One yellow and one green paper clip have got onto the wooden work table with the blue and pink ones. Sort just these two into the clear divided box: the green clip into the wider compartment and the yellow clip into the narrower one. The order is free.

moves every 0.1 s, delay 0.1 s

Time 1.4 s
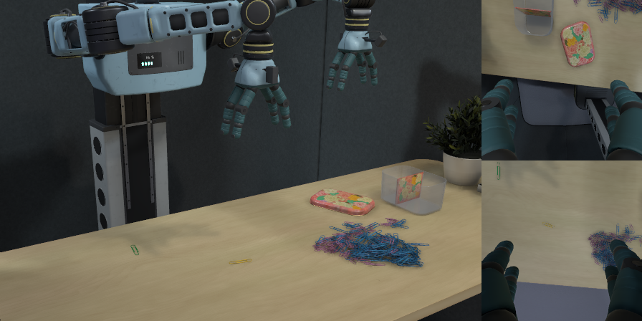C518 R510567509500600500580500560112t519434631i519566631m481566631r481434631e435522523 L576560595500600500420500440111t519566631i519434631m481434631r481566631e550502667

R498499500 L498499500
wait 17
R498501500t500501500i500499500m500499500r500501500 L498500502t500499500i500501500m500501500r500499500
R497505498499496499500t500512500i500488500m500488500r500512500 L495504509t500488500i500512500m500512500r500488500
R495511495498492498500 L491510517500499500500i500512500m500512500
R494519493497486497500t500511499i500489499m500489499r500511499 L486518528500497500500t500489500i500511500m500511500r500489500
R493527491497482497500t500511499i500490499m500490499r500510499 L482525536500496500500t500489500i500511500m500511500r500489500
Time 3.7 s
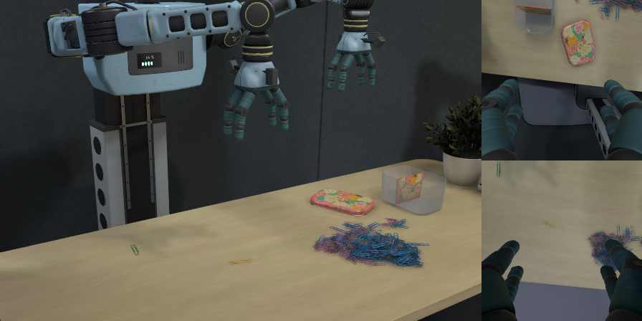C518 R510570508501600498575500566092t519446631i519554631m481554631r481446631e433523522 L574563599500600500421500439092t519554631i519445631m481445631r481555631e550505673

R493533491497479496500t500512496i500489498m500489498r500511498 L478532541500496500500t500489497i500511499m500511499r500489499
R494537492496477495500t500513489i500488492m500488492r500512492 L475537541500496500500t500489493i500511495m500511495r500489495
R494539492496476494500t500517483i500486486m500486486r500514486 L473542537t500485485i500512488m500512488r500488488e488607530
R494539492497475494500t500514485i500484483m500484483r500516483 L472546532501497500500t500485483i500516482m500516482r500484482e479605521
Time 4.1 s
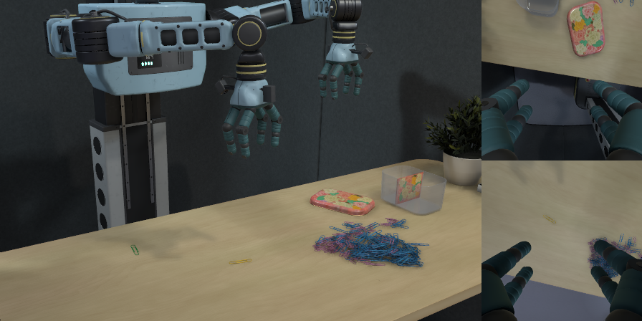C518 R508580505506600496560500580065t519461624i519542627m481542627r481458627e428528518 L569572611500600499424499435068t519541627i519457629m481457629r481543629e549531686

R494540493497475494500t500510489i500487486m500487486r500513486 L472550526501496500500t500488487i500514485m500514485r500486485e473579516
R494540493497476494500t500509494i500490490m500490490r500510490 L472552518502495500500t500492492i500510489m500510489r500490489
R494539494498476494500t500508497i500491494m500491494r500509494 L475551501501495500500t500492496i500509493m500509493r500491493
R495539494498476494500t500503499i500492497m500492497r500508497 L478548483501495500500t500495498i500508496m500508496r500492496
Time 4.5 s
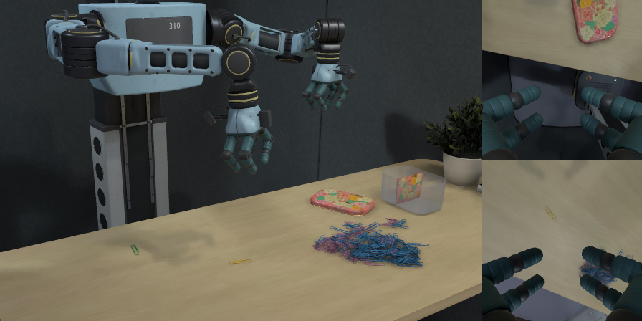C518 R507594502514599495533500595031t519478610i519525610m481525610r481475610e423535516 L560591618500600499427500432034t519524610i519474611m481474611r481526611e541552691

R496537495499477494500t500503500i500497499m500497499r500503499 L483539470500496500500t500497499i500507498m500507498r500493498e519483483
R496534494499479494500t500502499i500498499m500498499r500502499 L489529464500496500500t500497500e520499472
R496532494499480494500t500502500i500498500m500498500r500502500 L493520459500496500500t500496498i500504497m500504497r500496497
R496534495500479494500t500503499i500495498m500495498r500505498 L495514451499496500500t500499500i500503499m500503499r500498499
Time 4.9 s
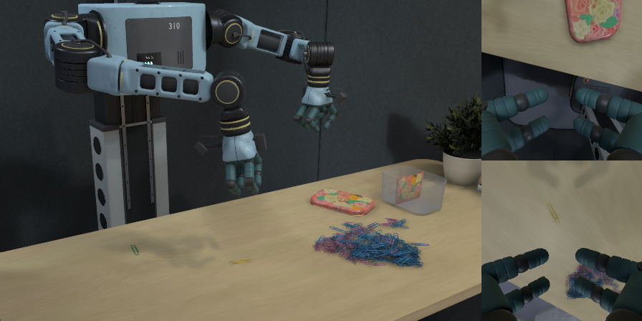C518 R506604501520598498511500599025t519480609i519521609m481521609r481479609e420541515 L556601610500600501429500429023t519520609i519480609m481480609r481520609e546552684

R495537495500478494500t500501500i500498500m500498500r500502500 L495510443499496499500i500501500m500501500r500499500
R496538495500477494500 L495506438499497499500t500501501i500499501m500499501r500501501
R496536495501478494500 L496502440500497499500
R496531496501481494500t500499500 L497499448500497499500
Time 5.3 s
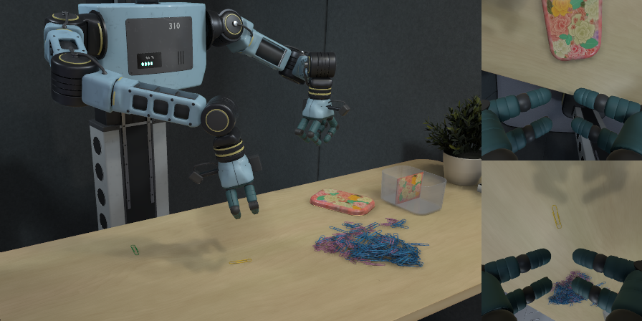C518 R505616499526596504487500599021t519482609i519519609m481519609r481481609e418548516 L555605592499600500433500426022t519519609i519482609m481482609r481519609e547566664

R497524498501485495500 L497497460
R497515499500491497500 L498497476
hold
hold
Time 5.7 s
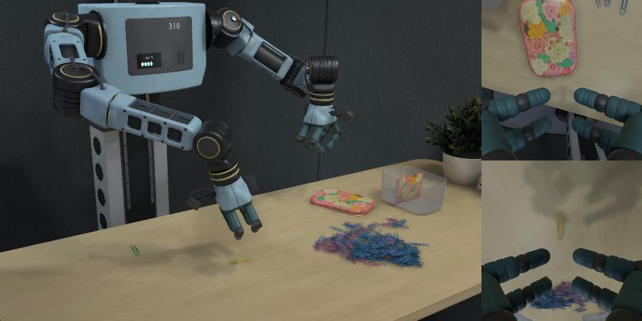C518 R505624498530595509471500596022t519481609i519519609m481519609r481481609e418551517 L554604580500600501434501424022t519520609i519481609m481481609r481519609e547568653

hold
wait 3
R499499501
R498498501 L498500502
hold
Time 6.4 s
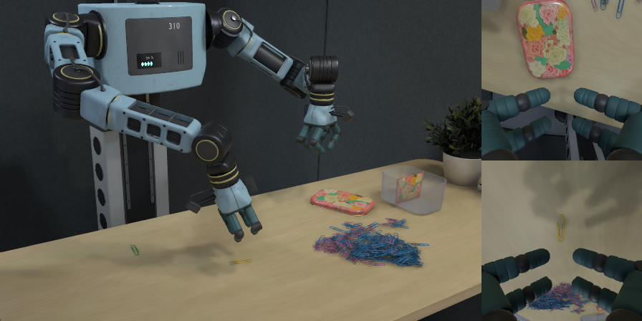C518 R505624498530595509471500596022t519481609i519519609m481519609r481481609e418551517 L554604579500600500434500424022t519520609i519481609m481481609r481519609e547569653

hold
R499499501 L499499501
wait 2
R500505501
R501512501
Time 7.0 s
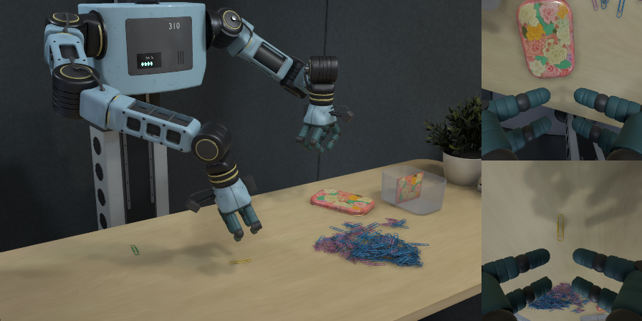C518 R505624499530595509471500596022t519481609i519519609m481519609r481481609e418551517 L554604580500600500434500424022t519520609i519481609m481481609r481519609e547568654

R502519501500501500500
R502523500
R502525501
R501524501500501500500
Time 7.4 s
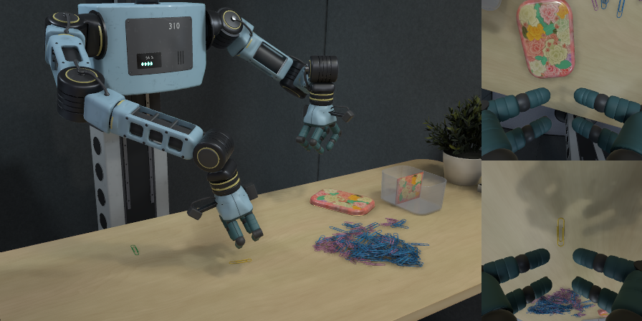C518 R506630498530595509472500596022t519481609i519519609m481519609r481481609e421555520 L554604580500600500434500424022t519520609i519481609m481481609r481519609e547568654

R500521501
R499516501
R499510500
hold
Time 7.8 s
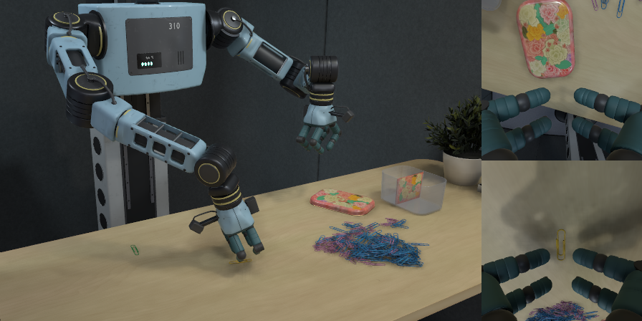C518 R506637499530595509472499596022t519481609i519519609m481519609r481481609e424557522 L554604580500600500434500424022t519520609i519481609m481481609r481519609e547568654

hold
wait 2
R499500501
R499501501
hold
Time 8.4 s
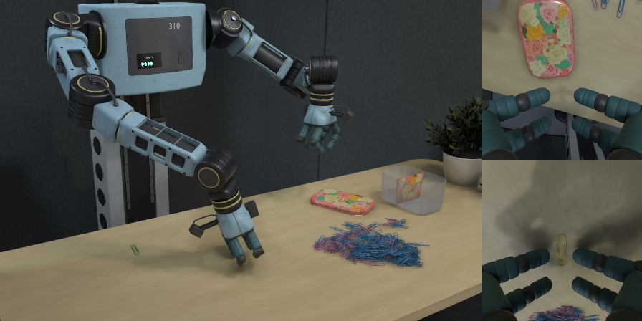C518 R506638498530595509472500596022t519481609i519519609m481519609r481481609e424558522 L554604580500600500434500424022t519520609i519481609m481481609r481519609e547568654

R498501501
hold
hold
hold
hold
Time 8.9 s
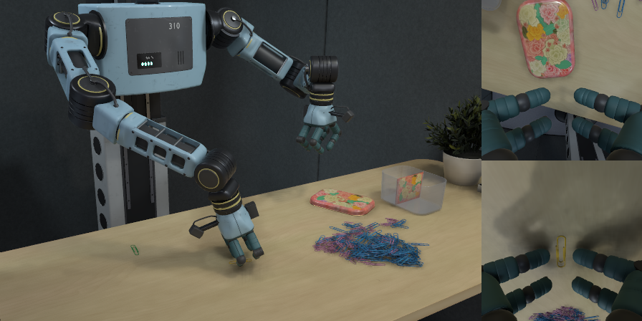C518 R506638499530595509472500596022t519481609i519519609m481519609r481481609e424558522 L554604580500600500434500424022t519520609i519481609m481481609r481519609e547568654

R499501500
R499502501
hold
Rt500500501i500501501
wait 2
Rt500504501i500496501m500495500r500505500
hold
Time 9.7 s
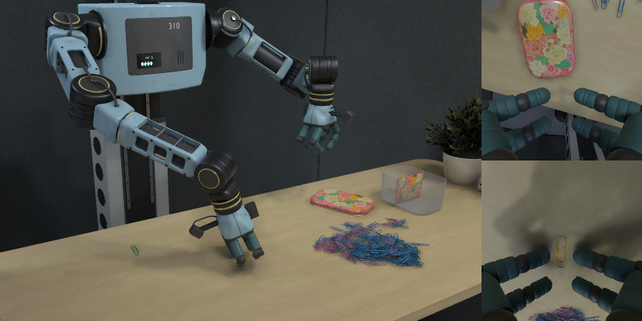C518 R506638499529595509472500596021t519481609i519519609m481519609r481481609e424558523 L554604580500600500434500424022t519520609i519481609m481481609r481519609e547568654

Rt500505500i500495500m500495500r500505500
Rt500505500i500495500m500495500r500505500
Rt500505500i500495500m500495500r500505500
Rt500504501i500496501m500495500r500505500
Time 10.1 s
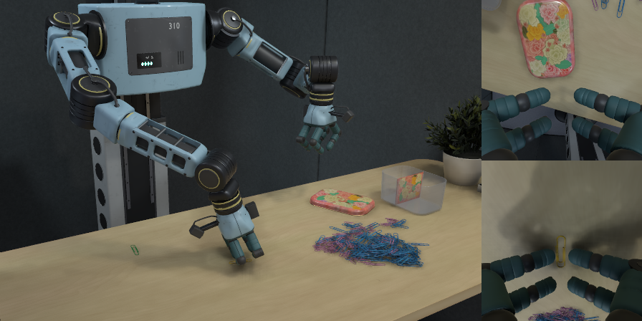C518 R506638499529595509472500596009t519488608i519513608m481512609r481488609e424558523 L554604580500600500434500424022t519520609i519481609m481481609r481519609e547568654

Rt500504501i500496501m500495500r500505500
Rt500504501i500496501m500495500r500505500
Rt500504501i500496501m500495500r500505500
Rt500500499i500499499m500499499r500501499
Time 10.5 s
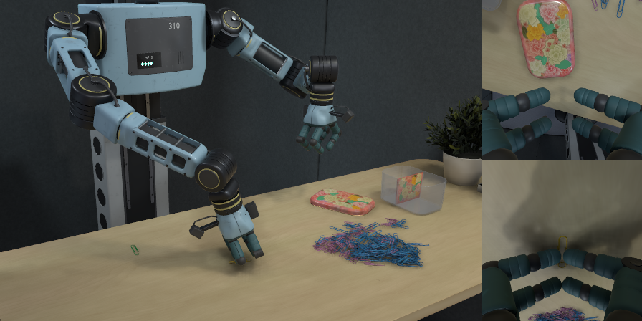C518 R506638499529595509472500596001t519492609i519509609m481507609r481493609e424558523 L554604580500600500434500424022t519520609i519481609m481481609r481519609e547568654

Rt500502498i500496497m500498497r500502497
hold
Rm500497498r500503498
Rm500497498r500503498
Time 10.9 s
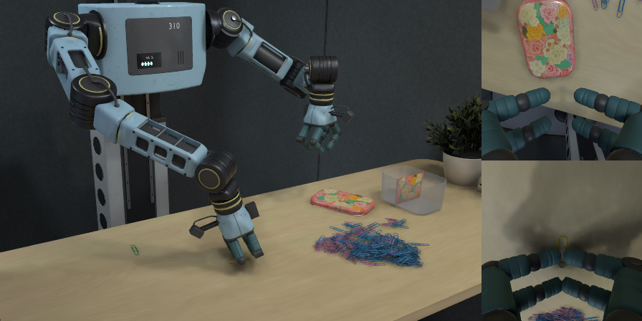C518 R506638499529595509472500596001t519492609i519509608m481506608r481494608e424558523 L554604580500600500434500424022t519520609i519481609m481481609r481519609e547568654

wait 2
R498498500
R498494500
R497488499
R497482500i500497498m500498499r500502499
R497477500t500502499m500499499r500501499
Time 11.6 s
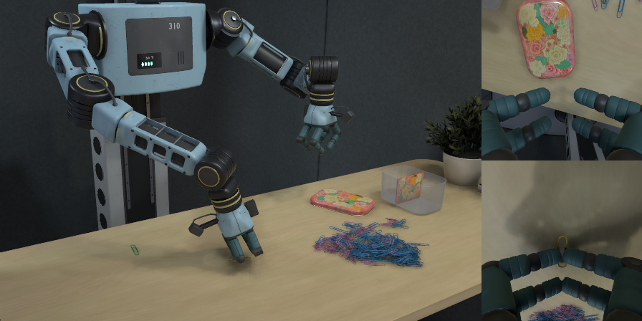C518 R506635498530595509472500596001t519492609i519509609m481506608r481494608e423557521 L554604580500600500434500424022t519520609i519481609m481481609r481519609e547568654

R496476500
R497482500
Ri500497499
R499495501
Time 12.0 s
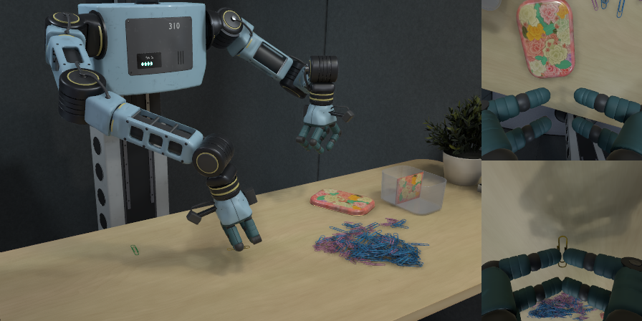C518 R505630498530595509472500596001t519492609i519509609m481507608r481493608e420554519 L554604580500600500434500424022t519520609i519481609m481481609r481519609e547568654

hold
hold
hold
R500497507500503500500
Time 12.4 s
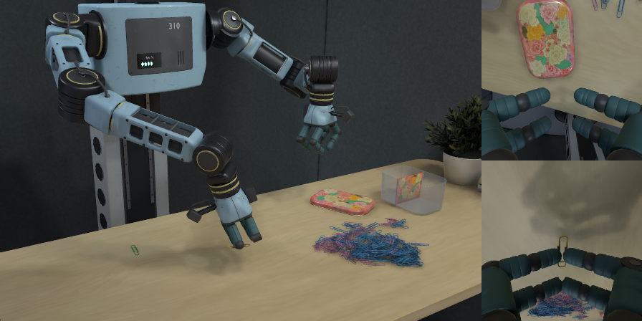C518 R505629498530595509472500596001t519492609i519509610m481507608r481493608e420554519 L554604580500600500434500424022t519520609i519481609m481481609r481519609e547568654

R502494514500507500500
R505493525500512500500
R507494533500516500500
R509497542500520500500
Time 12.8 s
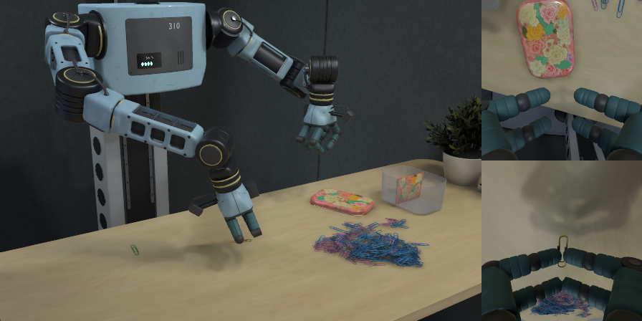C518 R507628504530595505483500599001t519492609i519509610m481507608r481493608e418553518 L554604580500600500434500424022t519520609i519481609m481481609r481519609e547568654

R510499548500522500500
R511502551500524499500i500496497m500498499r500502499
R512505552500525499500
R512510551500525499500m500497499r500503499
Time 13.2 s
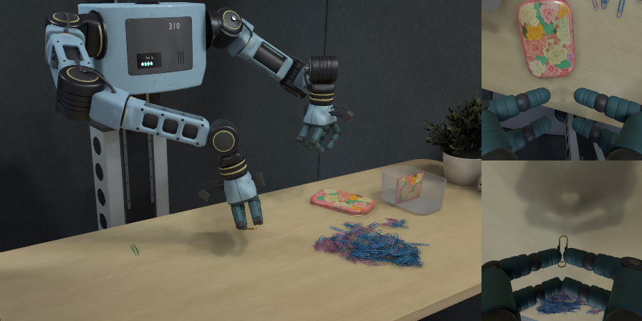C518 R511629521531595496512500599001t519492609i519509609m481507608r481493608e421553519 L554604580500600500434500424022t519520609i519481609m481481609r481519609e547568654

R511514548501524500500i500495496m500497498r500503498
R509518541501522500500
R507520532500519500500t500503498
R503520521500513500500
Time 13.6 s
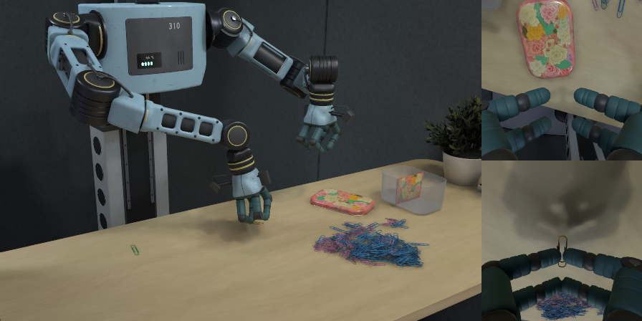C518 R515635534528595489534500594001t519492609i519509609m481506608r481494608e427557524 L554604580500600500434500424022t519520609i519481609m481481609r481519609e547568654

R501517511500508499500m500498499r500502499
R500511505t500502499i500497498m500499499r500501499
R499506502
hold
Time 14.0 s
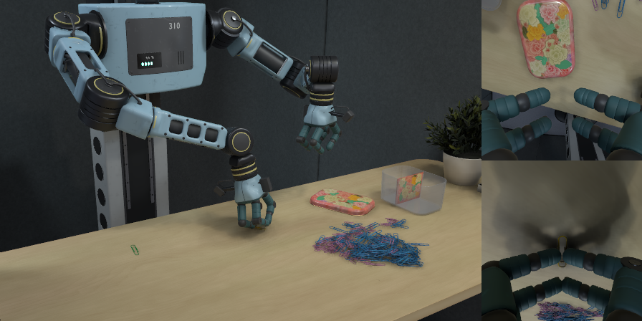C518 R515638535529595488539500592001t519492609i519509609m481507608r481493608e429560526 L554604580500600500434500424022t519520609i519481609m481481609r481519609e547568654

hold
hold
Rt500501500i500498499m500499500r500501500
Rt500500501i500499500m500500501r500500501
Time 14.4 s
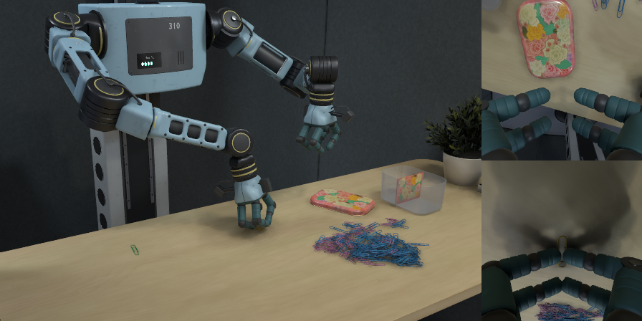C518 R515638536529595488539500592001t519492609i519509609m481507609r481493609e429560526 L554604580500600500434500424022t519520609i519481609m481481609r481519609e547568654

Rt500498500i500502500m500502500r500498500
Rt500495500i500505500m500504500r500496500
Rt500488500i500512500m500511500r500489500
Rt500487500i500513500
Rt500489500i500512500m500508500r500492500
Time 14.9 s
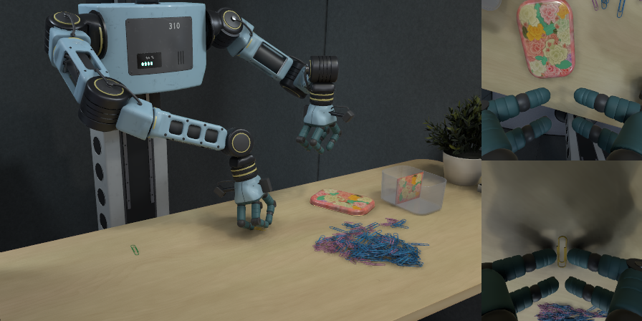C518 R515638536529595488539500592019t519483609i519517609m481515609r481485609e429560526 L554604580500600500434500424022t519520609i519481609m481481609r481519609e547568654

Rt500493500i500508500
R499496500i500505500e502495499 L497499498
R499489500t500499500i500501500m500499499r500501499 L495499496500499500500e502497496
R492482497500503501500t500503499i500495499m500496498r500504498 L490500492500498500500e504495493
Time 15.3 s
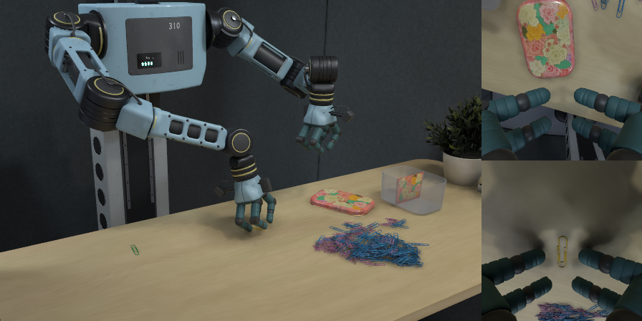C518 R515637536529595488539500592032t519476608i519524608m481519609r481481609e429559526 L553604579500600500435500424022t519520609i519481609m481481609r481519609e547568653

R480477493501507503500t500504499i500494499 L486501487500497500500e505494489
R465477488502511504500t500500501i500500501m500501500r500499500 L481502482500496500500e505493484
R452480482503515506500t500501500i500498500m500499500r500501500 L476503476500495500500e505492479
R444484479504517506500t500502501i500499501m500503501r500497501 L471506472500494500500e501496473
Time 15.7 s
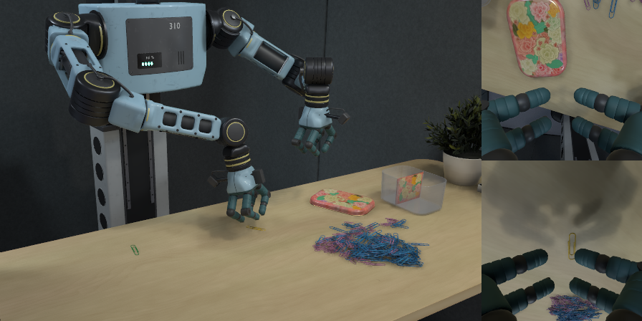C518 R504630532523596487550500587026t519479608i519521608m481516608r481484608e422555520 L547606573500600501438500421022t519520609i519481609m481481609r481519609e549566649

R439487477504519507500t500501500i500498500m500499500r500501500 L466509467499493500500
R437490476505519507500t500502499i500496498m500498499r500502499 L462513462499493500500
R436492476505519507500t500501501i500499501m500502501r500498501 L457517458499492500500
R436494476505519507500t500501501i500500501 L455521455500491500500
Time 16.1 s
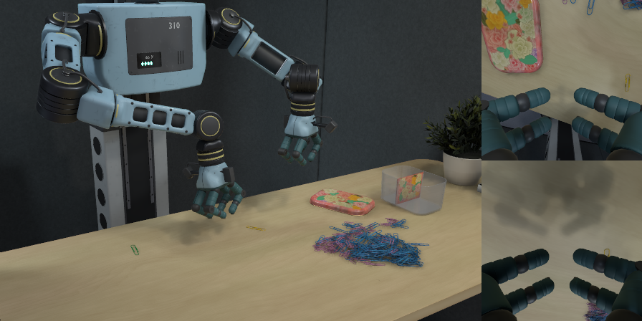C518 R487627525515598488565499576021t519481608i519518608m481516608r481484608e407552515 L537609563500600500444500417022t519520609i519481609m481481609r481519609e546568638

R436495476506519506500 L454524454500490500500
R436497476506519506500e449489495 L455526456499490500500
R436498477506519506500e449488498 L457527459499491499500
R437500477506519506500e452487501 L462526464499492499500
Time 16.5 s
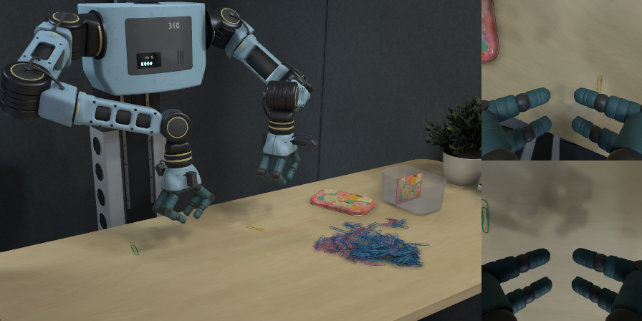C518 R464626517506600493580499559021t519481609i519519609m481519609r481481609e390549513 L521619547500600501454501411022t519520609i519481609m481481609r481519609e537572623

R438502478507519505500 L467526468499493499500
R444505480506517504500 L473525474499493500500
R453508483505514504500 L479523480499494500500
R467507488504510503500 L485518486
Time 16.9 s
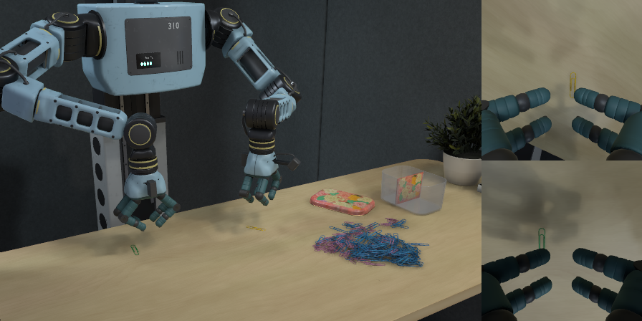C518 R448627512502600498589499545021t519481609i519519609m481519609r481481609e375546515 L513626539500600501460501408022t519520609i519481609m481481609r481519609e529574614

R481505494 L492511493
R491502497501503501500 L497505498499499500500
R497500500
hold
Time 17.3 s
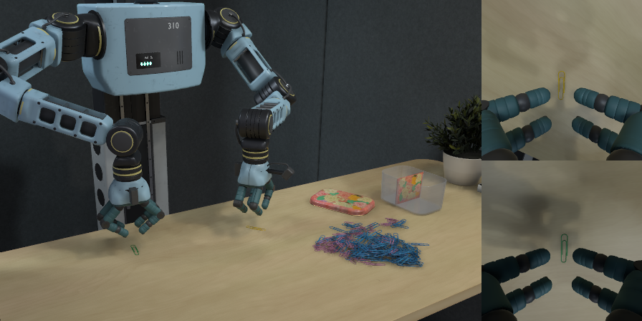C518 R443629510500600500591499541021t519481609i519519609m481519609r481481609e372546516 L511629537500600501462501407022t519520609i519481609m481481609r481519609e527574612

L500500501
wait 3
R501499501 L501499501
hold
hold
R502508502 L501508501
R503516503 L502517501499501500500
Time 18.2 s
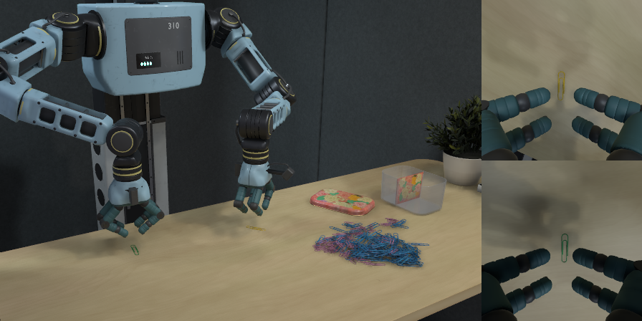C518 R443629510500600500591500540021t519481609i519519609m481519609r481481609e373546516 L511629537500600500462500407022t519520609i519481609m481481609r481519609e527574612

R503524503 L502525502
R503527503 L502528502500502500500
R502526502 L501525501
R501521502 L500520501
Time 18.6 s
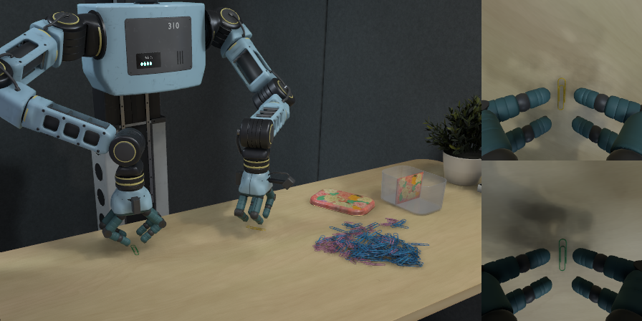C518 R445636510500600500591500540021t519481609i519519609m481519609r481481609e376549516 L512636537500600500461500408022t519520609i519481609m481481609r481519609e525576612

R500513501 L500513501
hold
hold
hold
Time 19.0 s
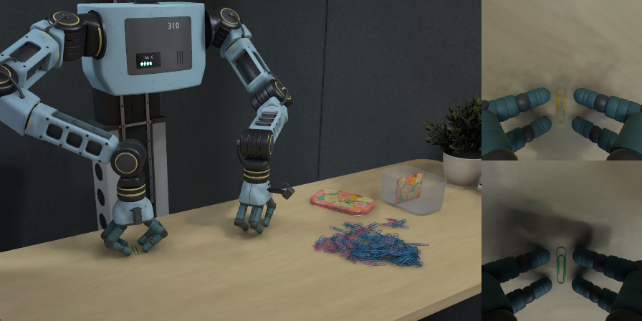C518 R445640510500600500591500541021t519481609i519519609m481519609r481481609e377551516 L512640537500600500460500408022t519519609i519481609m481481609r481519609e524576612

hold
Rt500505500i500495500m500495500r500504500 Lt500495500i500505500m500505500r500495500
hold
Rr500504501
Rt500504501i500496501m500496501r500504501 L500502502t500496501i500504501m500504501r500496501
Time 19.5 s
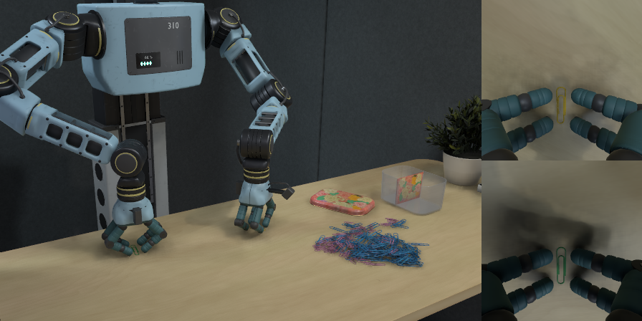C518 R445640510500600500591500541013t519486608i519515608m481515608r481484608e377551516 L512640537500600500460500408014t519515608i519485608m481485608r481515608e524576612

Rt500504501i500496501m500496501r500504501 Lt500496501i500504501m500504501r500496501
Rt500504501i500496501m500496501r500504501 Lt500496501i500504501m500504501r500496501
Rt500504501i500496501m500496501r500504501 Lt500496501i500504501m500504501r500496501
Rt500504501i500496501m500496501r500504501 Lt500496501i500504501m500504501r500496501
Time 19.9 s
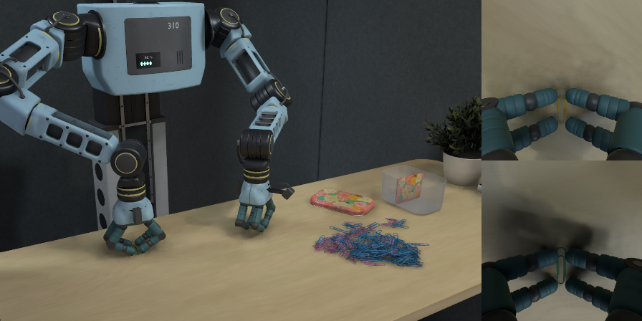C518 R445640510500600500591500541002t519491609i519510609m481510609r481490609e377551516 L512640537500600500460500408003t519510609i519490609m481490609r481510609e524576612

Rt500504501i500496501m500495501r500504501 Lt500495500i500505500m500504500r500496500
Rt500499500i500500501m500495500r500505500 Li500505500m500505500r500495500
Rt500501499i500498499m500499499r500501499 Lt500499499i500502499m500501499r500499499
Rt500503498i500495497m500497497r500504497 Lt500497498i500505497m500504497r500496497
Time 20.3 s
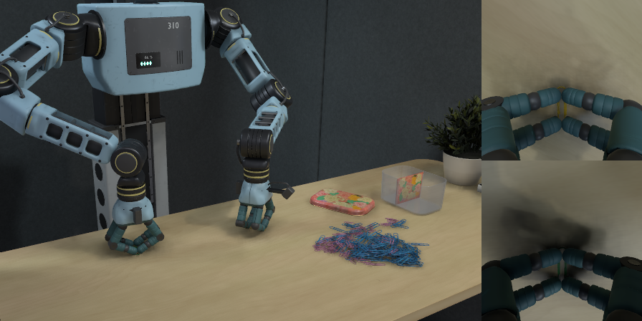C518 R445640510500600500591500541000t519492609i519508609m481507610r481492610e377551516 L512640537500600500460500408000t519507610i519492610m481493609r481507609e524576612

Rt500504498m500496497
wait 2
R499499501 L500498501
R499495501 L500494501
R499488501 L500488501
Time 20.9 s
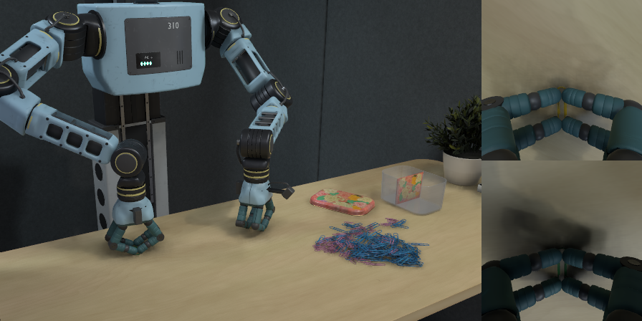C518 R445640510500600500591500540000t519493609i519508609m481507609r481492609e376551516 L512640537500600500460501408000t519507609i519492609m481493609r481507609e524576612

R500482502 L500482501e502499501
R500477502 L500477502
R500476502 L500476502
R500482501 L500482501
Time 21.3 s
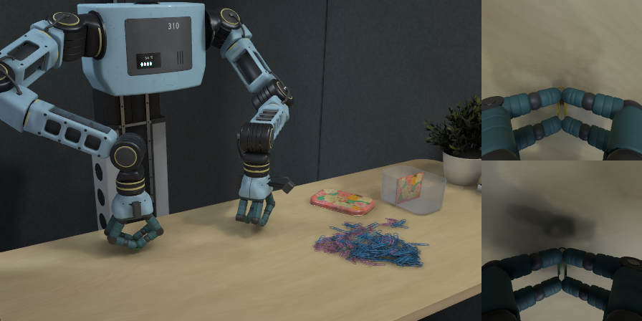C518 R445634510501600500591500540000t519493609i519508609m481507609r481492609e374548516 L512634537500600500460500408000t519507609i519492609m481493609r481507609e526576613

R500490501
hold
R500498501
hold
